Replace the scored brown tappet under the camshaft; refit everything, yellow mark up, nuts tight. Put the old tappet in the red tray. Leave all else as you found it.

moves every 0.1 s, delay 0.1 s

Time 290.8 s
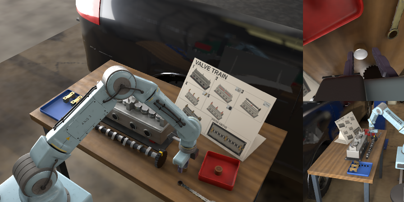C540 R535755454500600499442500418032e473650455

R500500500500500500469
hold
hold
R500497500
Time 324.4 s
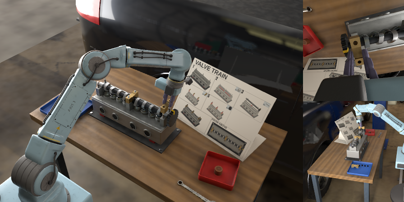C540 R517709493482597487419493559019e451646473

R500512500
R500513500
R500513500
R501512500
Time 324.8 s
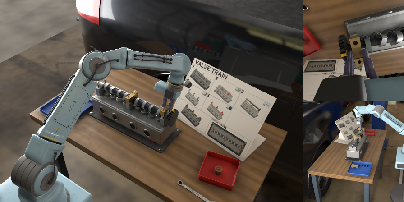C540 R517715493482597487419493559019e451648475

R500510500
R500506500
hold
hold
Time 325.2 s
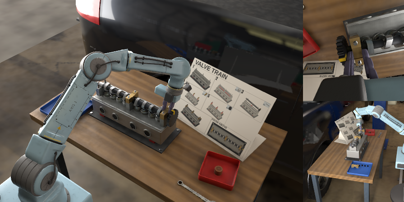C540 R517718493481597487419493558019e451649476

R500502500500500500510
R500502500500500500506
hold
R500500500
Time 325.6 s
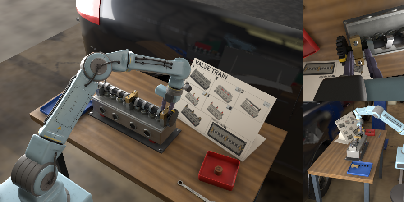C540 R517718493481597487419492558025e451649476

R500492500
R500477500
R494467503501492499500
R483466511501478499500
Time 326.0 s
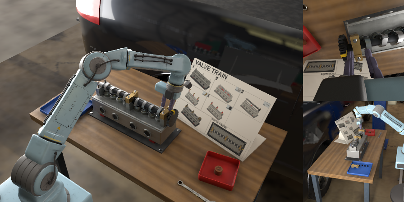C540 R517712493482597487418493557025e451648475

R468475521501468499500
R455490528501466498500
R448501532502467499500
R445504534502467499500
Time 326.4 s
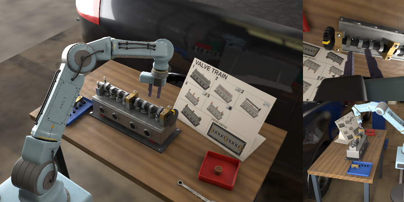C540 R502704503491598483401494515025e439638473

R445504532502468499500
R443504533502467500500
R444504533502467500500
R445504533502468501500
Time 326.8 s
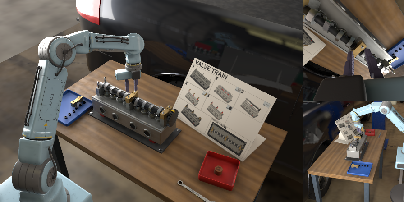C540 R478706517501599484406495465025e422632472

R443503533502468501500
R443503532502468501500
R442504532502467501500
R441504532502467502500
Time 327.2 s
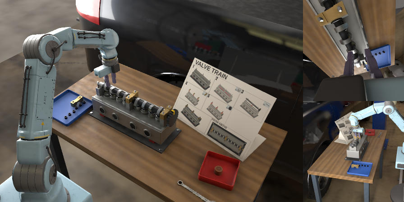C540 R450708533507599490439496421025e408629472

R442504532502468502500
R441504531502467502500
R442509530501465502500
R443515529501463502500
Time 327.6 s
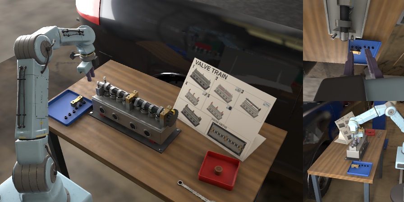C540 R424710547508600496486497401025e401632475

R448525526501461503500
R454537521500458504500
R465549515500457503500
R476557510500459503500
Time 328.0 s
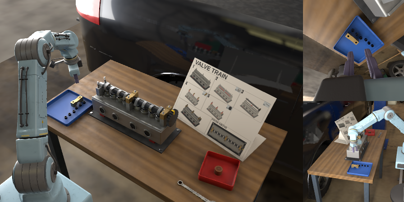C540 R406722556504600499539498408025e398637480

R487558504499464503500
R495554500499470502500
R499541498500480501500
R500526498500491501500
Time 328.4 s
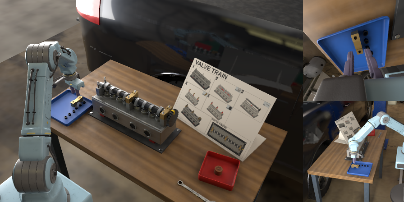C540 R400748557501600500580499441025e402650490

R501513499
R501505499500500500500
hold
R500500500
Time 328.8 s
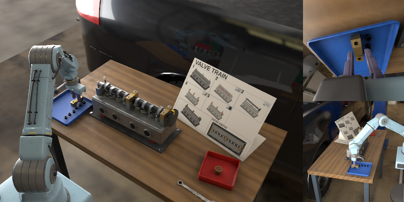C540 R400751557500600500582500442025e402651491

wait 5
R500505500
R499509500
R500507500
R501502499
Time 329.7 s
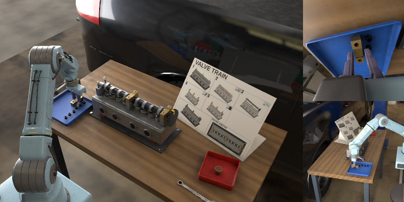C540 R400753557500600500582500442025e402652492

hold
hold
hold
R500500500500500500475
hold
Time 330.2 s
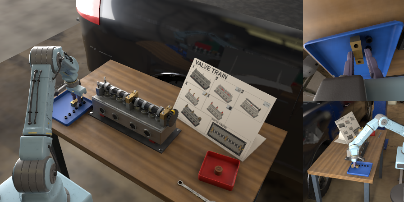C540 R400754557500600500582500442025e402652492

hold
hold
hold
hold
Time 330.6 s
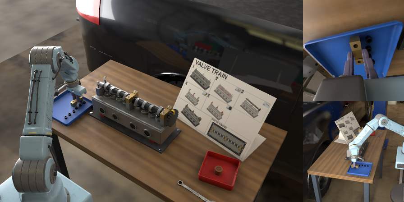C540 R400754557500600500581500442019e402652492

R500495500
R500486500
R503473499
R508461498
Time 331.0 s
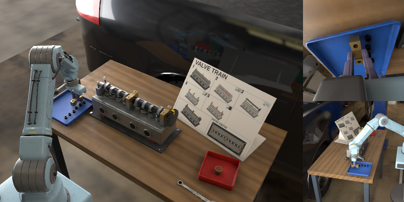C540 R400751557500600500582500442019e402651491

R517456496
R527455494
R536456492
R538457491
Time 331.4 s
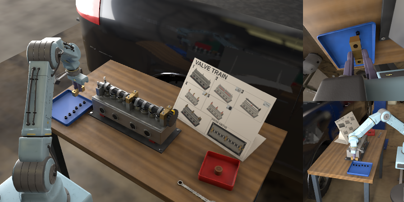C540 R408733555501600500582500442019e406641484

R538457491
R538457491
R537458491
R539459492
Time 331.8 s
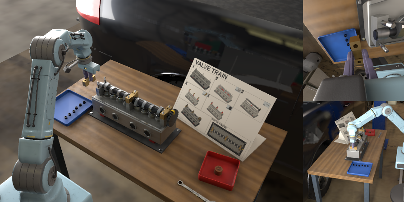C540 R426712551500600500582500442019e415632474

R532476493
R519503496
R507516498
R502511500
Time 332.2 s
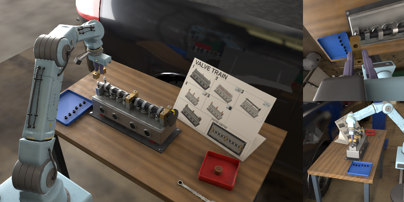C540 R437705548500600500582500442019e419631472

hold
hold
hold
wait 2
R500504500
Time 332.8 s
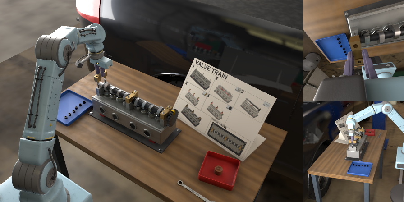C540 R437707548500600500582500442019e419631472

R500510499
R500516499
R500518500
R500518500
